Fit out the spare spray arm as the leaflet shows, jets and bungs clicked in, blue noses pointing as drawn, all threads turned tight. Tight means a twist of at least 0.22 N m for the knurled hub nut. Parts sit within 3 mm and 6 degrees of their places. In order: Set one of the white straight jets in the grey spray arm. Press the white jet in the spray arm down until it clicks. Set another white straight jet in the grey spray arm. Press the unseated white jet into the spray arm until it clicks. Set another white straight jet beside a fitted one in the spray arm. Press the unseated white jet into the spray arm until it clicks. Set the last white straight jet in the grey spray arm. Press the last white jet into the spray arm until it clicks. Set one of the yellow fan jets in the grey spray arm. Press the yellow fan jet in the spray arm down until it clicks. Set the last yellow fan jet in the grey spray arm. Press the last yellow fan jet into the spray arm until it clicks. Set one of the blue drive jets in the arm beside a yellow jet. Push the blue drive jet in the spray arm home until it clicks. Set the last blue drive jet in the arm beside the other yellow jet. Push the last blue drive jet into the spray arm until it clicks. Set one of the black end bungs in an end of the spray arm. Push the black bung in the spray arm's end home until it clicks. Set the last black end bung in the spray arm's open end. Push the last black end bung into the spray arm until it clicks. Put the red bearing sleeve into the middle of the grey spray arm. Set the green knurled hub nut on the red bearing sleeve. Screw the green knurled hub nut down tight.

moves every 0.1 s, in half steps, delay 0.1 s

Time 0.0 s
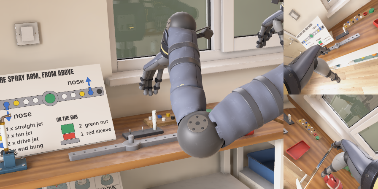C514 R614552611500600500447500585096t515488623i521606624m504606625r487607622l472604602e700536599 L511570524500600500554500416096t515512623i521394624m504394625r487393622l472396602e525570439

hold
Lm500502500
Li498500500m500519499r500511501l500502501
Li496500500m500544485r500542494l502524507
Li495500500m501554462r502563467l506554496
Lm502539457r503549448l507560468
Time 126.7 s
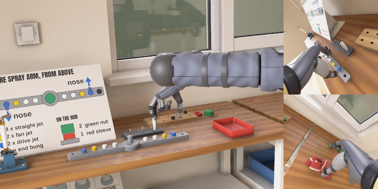C514 R664566628500600500482500598096t515488623i521606624m504606625r487607622l472604602e739551585 L516606593501600500600499494066t515491624i523410626m506411625r491460566l479461559e513550516

L525492570501536501500t500490500i500511500m500512500
L524494574501536501500t500491500i500511500m500512500e517494541
L521494580500536500500t500492500i500512500m500512500e523492544
L518496585501536499500t500497500i500506500m500505500e523496544
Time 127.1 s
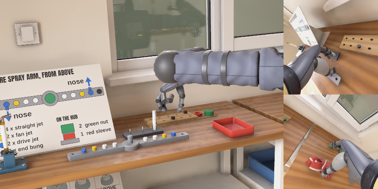C514 R664566628500600500482500598096t515488623i521606624m504606625r487607622l472604602e739551585 L522605608500600500594500466036t515477625i523425626m506427626r491460566l479461559e516550524

L516502587503536500500t500498500i500506500m500504500e526502547
L509506585501534501500t500497499i500503499m500502499
L502510578501532501500t500499500i500503500m500502500
L497516564503526500500
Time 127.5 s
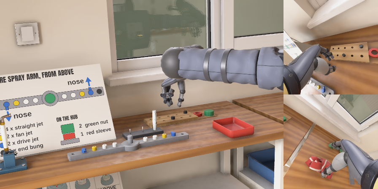C514 R664566628500600500482500598096t515488623i521606624m504606625r487607622l472604602e739551585 L525605627500600499581500442024t515472624i523433626m506434625r491460566l479461559e522549535

L493522548501520499500i500501500
L492524527501512499500
L496526510
L499522501
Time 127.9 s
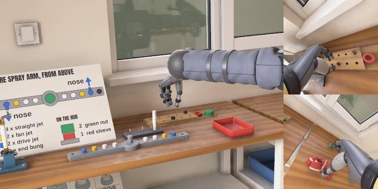C514 R664566628500600500482500598096t515488623i521606624m504606625r487607622l472604602e739551585 L524609638501600500571499430022t515472625i523435625m506435626r491460566l479461559e527552541

L500514500
hold
hold
L500500500
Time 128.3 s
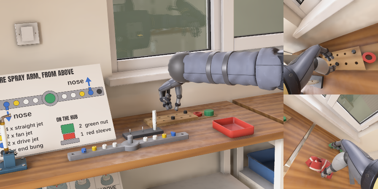C514 R664566628500600500482500598096t515488623i521606624m504606625r487607622l472604602e739551585 L523613639501600500571500430022t515472625i523435625m506435626r491460566l479461559e527554542

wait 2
L501516499499500501500
L501530499
L501534499
L500530500e503508503
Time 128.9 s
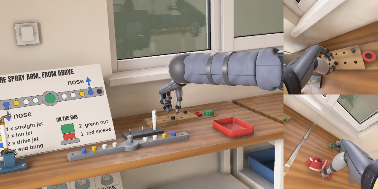C514 R664566628500600500482500598096t515488623i521606624m504606625r487607622l472604602e739551585 L524616638500600500571500430022t515472625i523435625m506435626r491460566l479461559e527555542

L500526500e504504504
L500518500
L500512500
hold
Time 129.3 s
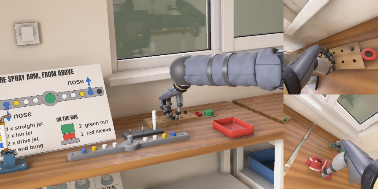C514 R664566628500600500482500598096t515488623i521606624m504606625r487607622l472604602e740551585 L524622639500600500571500430022t515472625i523435625m506435626r491460566l479461559e528557543

hold
Lt500495500i500504500m500505500
Lt500494500i500505500
Lt500493500i500505500m500506500
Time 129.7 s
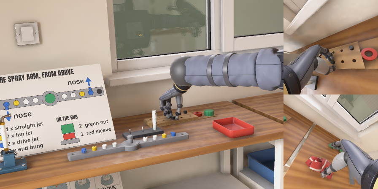C514 R664566628500600500482500598096t515488623i521606624m504606625r487607622l472604602e740551585 L524622639500600500571500430019t515471625i523437625m506437626r491460566l479461559e528557543

Lt500493500i500505500m500506500
Lt500493500i500505500m500506500
Lt500498499m500501499
Lt501491497i499503499m500504498
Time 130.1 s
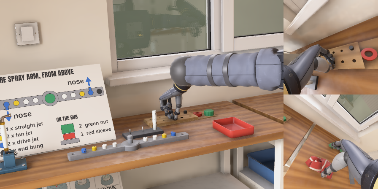C514 R664566628500600500482500598096t515488623i521606624m504606625r487607622l472604602e740551585 L524622639500600500571500430010t515466626i524442626m506442627r491460566l479461559e528557543

Lt502483494i499506497m499507496r499500497l500500498
L501498499t502478492i498508496m499510495l501500497
L500480500i498509496r500500497
L497456500t502481493i498510496r500500497l501499497
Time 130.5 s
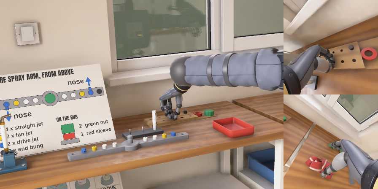C514 R664566628500600500482500598096t515488623i521606624m504606625r487607622l472604602e740551585 L524622638500600500571500430006t515464624i524441625m506443625r490460563l479461557e528557543

L492430494
L479418487r500500497l500500498
L453430471500498500500r500499497l500500498
Re499500501 L426454454500496500500e466476452
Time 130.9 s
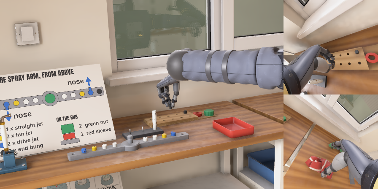C514 R664566628500600500482500598096t515488623i521606624m504606625r487607622l472604602e740551585 L520607637500600500571500430006t515464624i524442625m506443625r490460560l479460554e526552540

L412470445500496500500r500499498l500499498
L412476443499496499500
L414480441500496500500r500499498
L415484440500496500500
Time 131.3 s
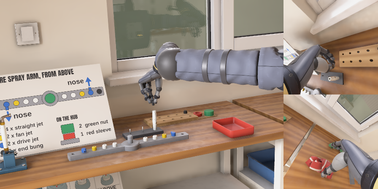C514 R663566628500600500482500598096t515488623i521606624m504606625r487607622l472604602e739551585 L502600624500600500574500432006t515464624i524442625m506443625r490459557l478459552e518549528

L418488437500496500500m500509496l500499499
L418490434500496500500
L420494433500496500500
L420496433500494500500e487496446
